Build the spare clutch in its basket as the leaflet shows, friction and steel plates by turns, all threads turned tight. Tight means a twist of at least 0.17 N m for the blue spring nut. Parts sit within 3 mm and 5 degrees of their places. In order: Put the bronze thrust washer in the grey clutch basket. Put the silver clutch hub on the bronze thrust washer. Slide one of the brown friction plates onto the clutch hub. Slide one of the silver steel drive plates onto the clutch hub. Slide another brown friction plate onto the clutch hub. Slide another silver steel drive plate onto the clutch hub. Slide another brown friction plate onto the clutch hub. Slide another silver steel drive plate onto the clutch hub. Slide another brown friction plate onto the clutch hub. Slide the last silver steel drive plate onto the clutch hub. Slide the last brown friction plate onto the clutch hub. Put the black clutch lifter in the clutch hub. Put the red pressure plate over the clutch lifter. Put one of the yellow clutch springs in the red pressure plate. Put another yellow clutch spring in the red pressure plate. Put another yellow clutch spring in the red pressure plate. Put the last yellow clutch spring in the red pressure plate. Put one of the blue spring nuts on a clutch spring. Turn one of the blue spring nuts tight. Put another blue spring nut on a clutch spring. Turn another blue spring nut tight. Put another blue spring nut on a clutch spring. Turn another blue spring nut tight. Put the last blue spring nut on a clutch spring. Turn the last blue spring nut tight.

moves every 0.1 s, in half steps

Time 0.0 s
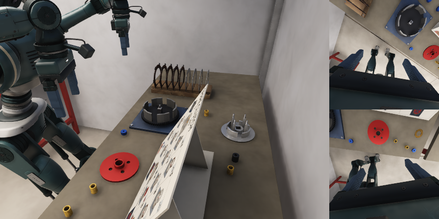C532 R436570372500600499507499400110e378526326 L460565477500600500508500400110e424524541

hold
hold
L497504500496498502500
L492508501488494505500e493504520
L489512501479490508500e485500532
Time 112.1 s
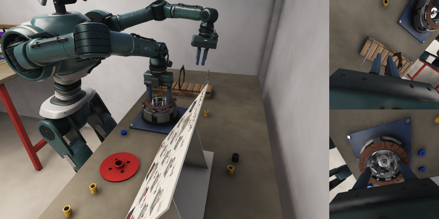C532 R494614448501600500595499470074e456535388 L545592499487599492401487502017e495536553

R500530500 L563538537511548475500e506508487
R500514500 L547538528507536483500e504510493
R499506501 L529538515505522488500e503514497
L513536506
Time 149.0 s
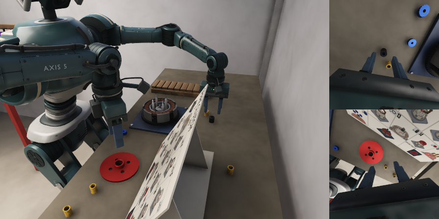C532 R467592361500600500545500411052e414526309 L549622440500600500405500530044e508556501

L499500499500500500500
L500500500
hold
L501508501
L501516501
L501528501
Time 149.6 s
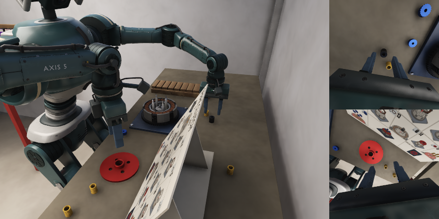C532 R467592361500600500545500411052e414526309 L549624440500600500405500530044e508557501

L501536501
L501534501
L501526501
L500514500499500501500
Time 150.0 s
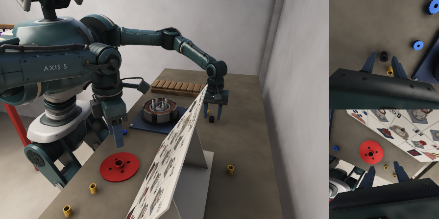C532 R467592361500600500545500411052e414526309 L550631440500600500405500530044e508560500

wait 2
L500500500
hold
L500500500500500500460
L500500500500500500460
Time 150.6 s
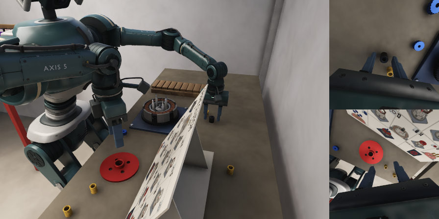C532 R467592361500600500545500411052e414526309 L550632440500600500405500530039e507561500

L500500500500500500461
hold
hold
hold
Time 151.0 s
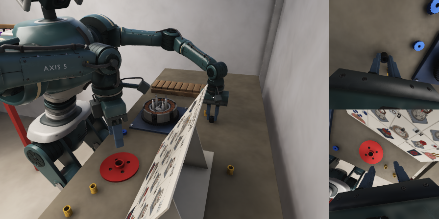C532 R467592361500600500545500411052e414526309 L550632440500600500405500530020e507561500

L500498500
L500490500
L497480500e500482506
L487466502
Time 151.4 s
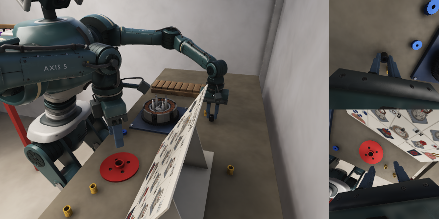C532 R467592361500600500545500411052e414526309 L549629440500600500405500530020e508559500

L471454506
L447452509
L427454513
L412456515501500501500
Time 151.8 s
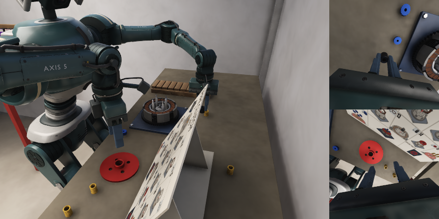C532 R467592361500600500545500411052e414526309 L536619442500600499405500530020e506554509

Re500500500 L406458516e486474546
L403458516e486472543
L400460516
L399460517
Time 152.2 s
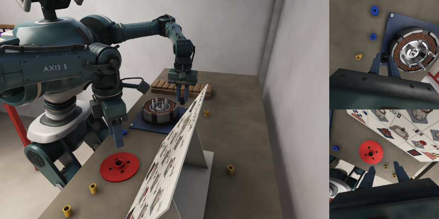C532 R467592361500600500545500411052e414526309 L515610445500600500405500530020e503549518

L403460516
L407464514
L419474513
L440496511e496494507
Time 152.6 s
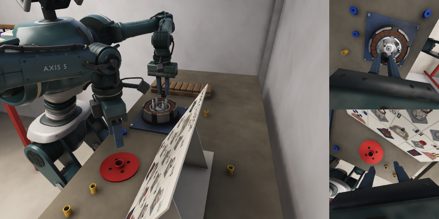C532 R467592361500600500545500411052e414526309 L497603448500600500405500530020e501546523

L461514505e499500507
L482530503e501512499
L494536500e503518497
L499528499e503512497
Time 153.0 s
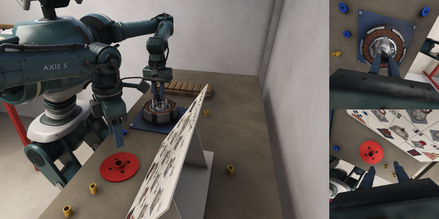C532 R467592361500600500545500411052e414525309 L493610449499600500405499530020e501548523

L500518500e500506503
hold
hold
hold
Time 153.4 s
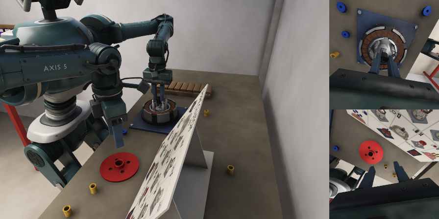C532 R467592361500600500545500411052e414526309 L493611449500600500405500530020e501549523

hold
L500502500
L501504499
L502506494
L502508494
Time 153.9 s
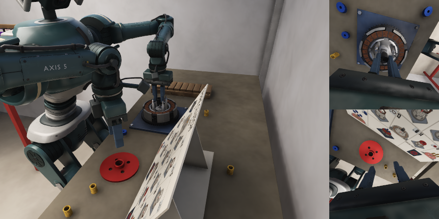C532 R467592361500600500545500411052e414526309 L494612448500600500405500530020e501549522

L501510496
L501510499
L500510500
L500510500
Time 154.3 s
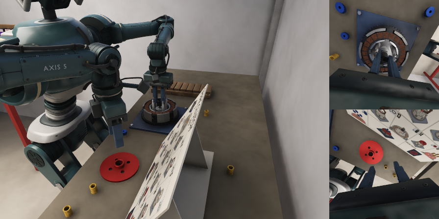C532 R467592361500600500545500411052e414526309 L494614448500600500405500530020e502550522

L500500500
hold
hold
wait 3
L500496500
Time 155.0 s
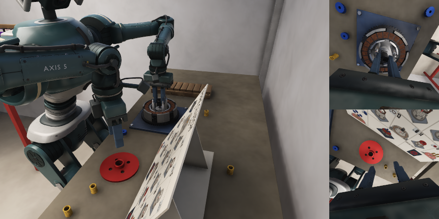C532 R467592361500600500545500411052e414526309 L494614448500600500405500530020e502550522

L500494500
hold
hold
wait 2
L500502503
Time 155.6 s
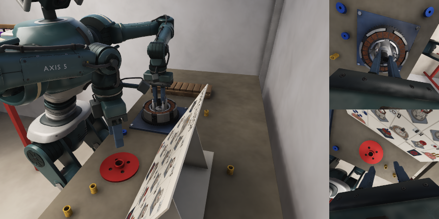C532 R467592361500600500545500411052e414526309 L494613448500600500405500530020e502550522

L500506503
L500508500
L500510500
L500510500
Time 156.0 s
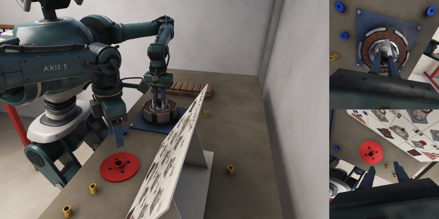C532 R467592361500600500545500411052e414526309 L494615448500600500405500530020e502550522

L500496500
hold
hold
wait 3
L500496500
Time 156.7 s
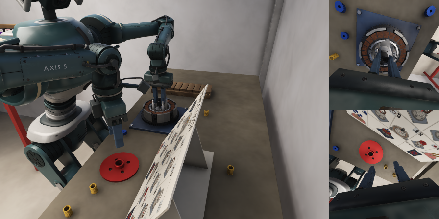C532 R467592361500600500545500411052e414526309 L494614448500600500405500530020e502550522

L500494500
hold
hold
hold
L499502499
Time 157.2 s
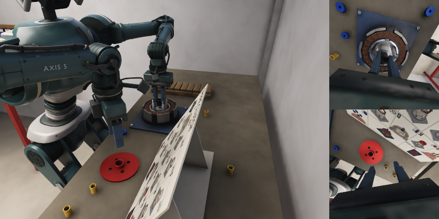C532 R467592361500600500545500411052e414526309 L494613448500600500405500530020e502550522

L499504499
L499508499
L500510500
L500498500
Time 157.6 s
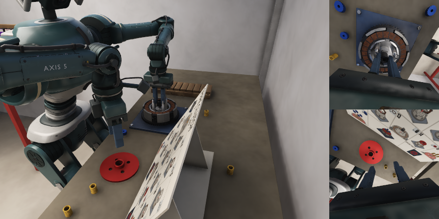C532 R467592361500600500545500411052e414526309 L494615448500600500405500530020e502551522

L499494499
hold
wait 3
L500498500
L500494500
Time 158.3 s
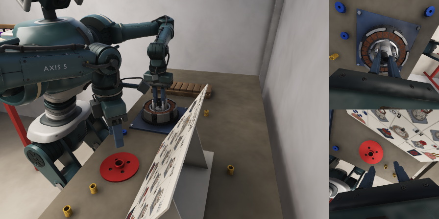C532 R467592361500600500545500411052e414526309 L494614448500600500405500530020e502550522

hold
hold
hold
L500502500
L500504500
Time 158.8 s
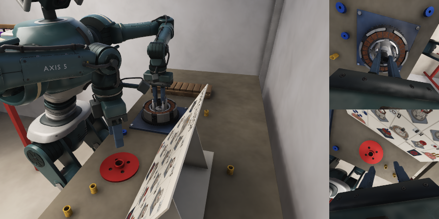C532 R467592361500600500545500411052e414526309 L494613448500600500405500530020e502550522

L500506500
L500508500
L499510499
L499498499
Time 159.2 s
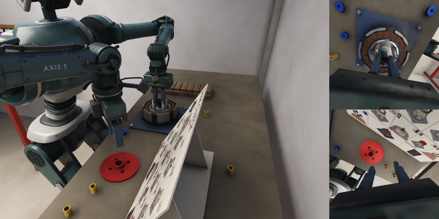C532 R467592361500600500545500411052e414526309 L494615448500600500405500530020e502551522

hold
hold
hold
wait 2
L499498499
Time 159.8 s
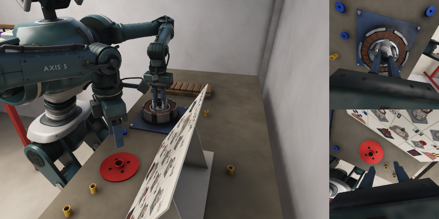C532 R467592361500600500545500411052e414526309 L494614448500600500405500530020e502550522

L499496499
L500496500
hold
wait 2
L501500499
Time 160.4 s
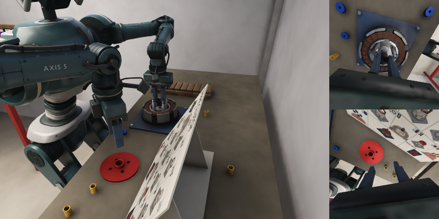C532 R467592361500600500545500411052e414526309 L494613448500600500405500530020e502550522

L503502500
L503504500
L500508500
L500510500
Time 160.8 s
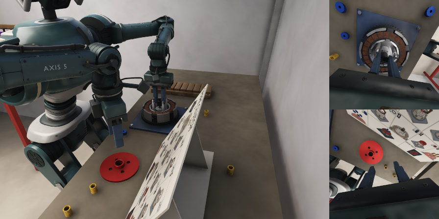C532 R467592361500600500545500411052e414526309 L494614448499600500405499530020e502551522

L501498499
hold
hold
hold
hold
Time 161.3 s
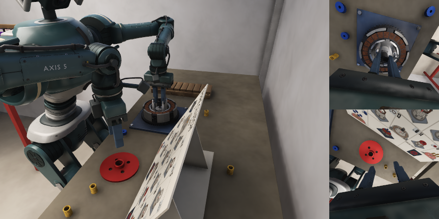C532 R467592361500600500545500411052e414526309 L494614448499600500405499530020e502551522

hold
L500500500
L499502501
L499504501
L499508501
L500510500
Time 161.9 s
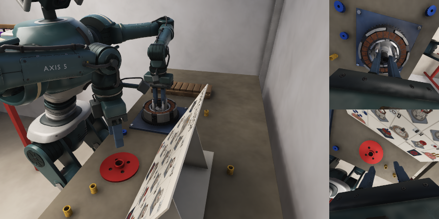C532 R467592361500600500545500411052e414526309 L494615448500600500405500530020e502551522

L500510500
L500510500
L500510500
L500508500
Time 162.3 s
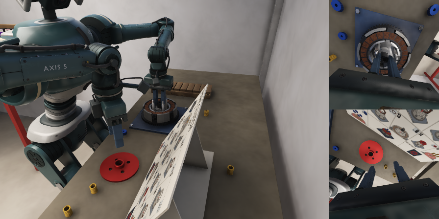C532 R467592361500600500545500411052e414526309 L494617448500600500405500530020e502552522

hold
hold
R500500500500500500504 L500502500500500500512
hold
hold
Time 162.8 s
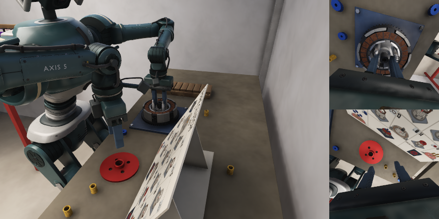C532 R467592361500600500545500411056e414526309 L494617448500600500405500530032e502553522

hold
R499504501500502500500 L500498500
R498514506500510500500 L500488500
R495530514500520500500 L500472500
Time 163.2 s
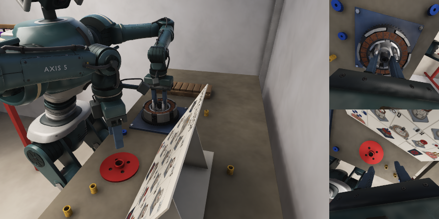C532 R467593362500600500542500409056e415526309 L494616448500600500405500530032e502552522

R492550525500534500500 L500450500500498500500
R488570535499546499500 L502434504500494500500
R486584543499556499500e555512514 L507432514500486500500
R484588545500558500500e561514519 L514442529500478500500
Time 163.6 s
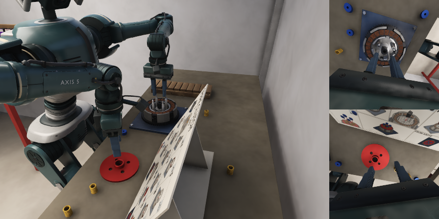C532 R465607368500600499511499401056e423528311 L495604449500600500403500525032e500547524

R484582542501556499500e556530515 L526462552500470500500
R487570536500550497500e549548511 L535484572500462500500
R492548527500536500500e536544508 L542500585500458500500
R495530514500522500500e520524504 L545508594501458501500
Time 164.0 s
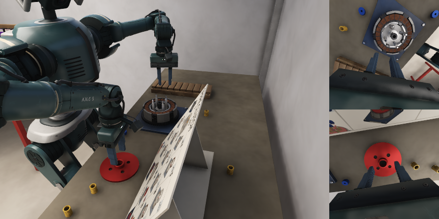C532 R462622376500600500476500403056e434536314 L501599464500600499400500499032e491546538

R498512506 L547510598500458500500
R499504501 L548510596500458500500
L548510596501458499500
L548510596503458500500
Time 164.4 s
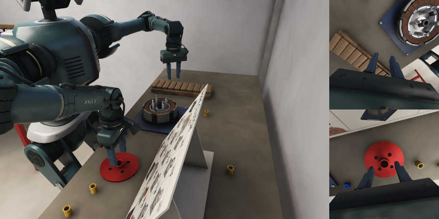C532 R462624377500600500472500404056e435537315 L512601485500600499405500467032e478549552

L548508596500458500500
L547508595500458500500
L542510588501462499500
L537508576501468499500
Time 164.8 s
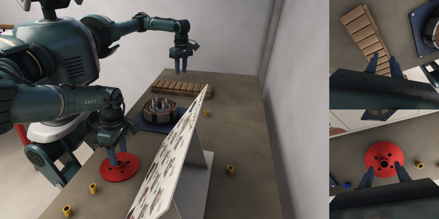C532 R462624377500600500472500404056e435537315 L521603505500600499420499440032e468551558

L527504554500476500500
L517504532500486500500
L508502512501494499500
hold
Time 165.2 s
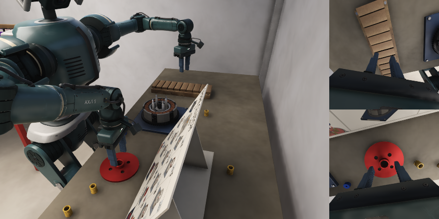C532 R462624377500600500472500404056e435537315 L525604513500600499428500431032e466551559

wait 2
L500500500
hold
L500500497
hold
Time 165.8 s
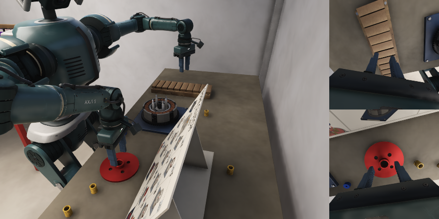C532 R462624377500600500472500404056e435537315 L525604513501600500428500431032e466551559

hold
hold
R497508500500502500500
R496518502
R496528502500502500500
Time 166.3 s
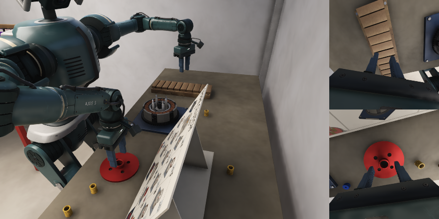C532 R461626377500600500471500404056e436538315 L525604513501600500428500431032e466551559

R499534501
R500530500
R500520500e500522494
R499510501e498516496
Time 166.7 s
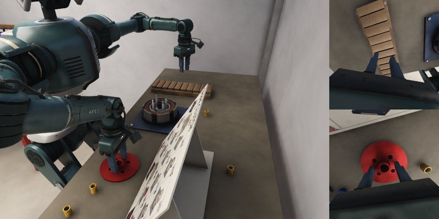C532 R461632377500600500471500404056e437543315 L525604513500600500428500431032e466551559

hold
hold
R500500500
R500500500500500500460
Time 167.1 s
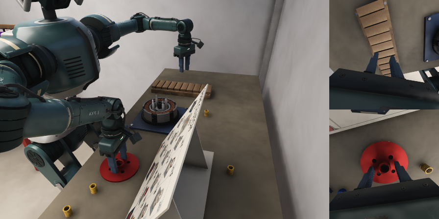C532 R461632377500600500471500404056e437544315 L525604513500600500428500431032e466551559

R500500500500502500460
R500500500500500500460
R500500500500500500460
R500500500500500500465
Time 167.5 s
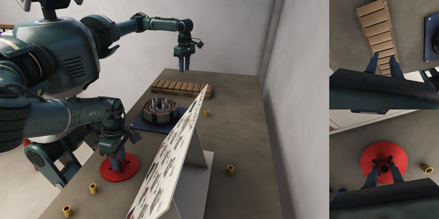C532 R461632377500600500470500404034e437544315 L525604513501600500428500431032e466551559

hold
R500498500
R500492500
R501480501
R509462508
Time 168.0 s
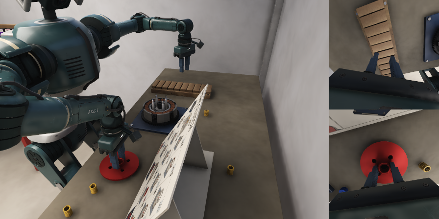C532 R461629378500600500470500404033e437543315 L525604513500600500428500431032e466551559

R520446520
R535438536
R551436551e545458540
R560436562e553460549
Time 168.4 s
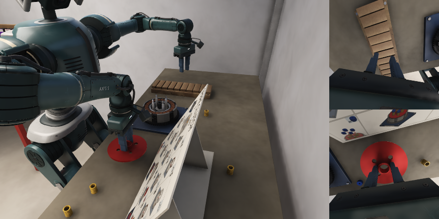C532 R470616386500600500471500404033e442536320 L525604513500600500428500431032e466551559

R565434566e553464558
R565436566e550468561
R564438567500500500500e546472562
R562440568e544476565
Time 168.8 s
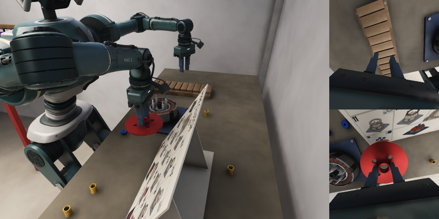C532 R483603401499600499471499404033e453529333 L525604513500600500428500431032e466551559

R558446573e542480570
R545464582e543488575
R530484593500500500500e543496584
R517500601e541502590
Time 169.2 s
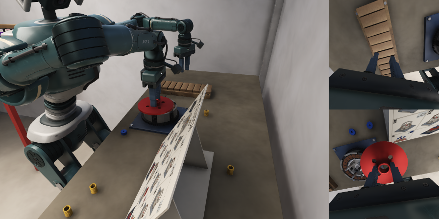C532 R492596419499600499471499404033e463526350 L525604513500600500428500431032e466551559

R509510607e537506594
R505514609e531512597
R503516605e524516596
R504518586e516518581
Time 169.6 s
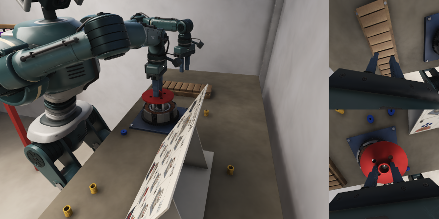C532 R493599442499600499471499404033e470528371 L525604513500600500428500431032e466551559

R504520565e511518560
R502518537
R501514514
R500506503
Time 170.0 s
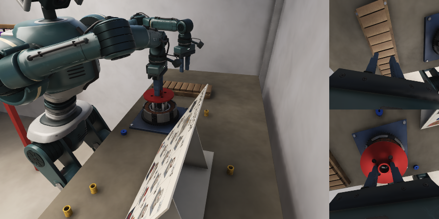C532 R494603449499600499471499404033e471532380 L525604513501600500428500431032e466551559

hold
hold
R501500499
R502502494
R502504494
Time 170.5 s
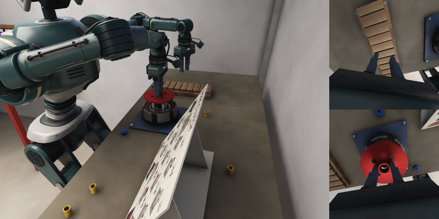C532 R494604448499600499470499404033e471532380 L525604513500600500428500431032e466551559

R504506496500500503500
R503508497
R501510499
R500508500
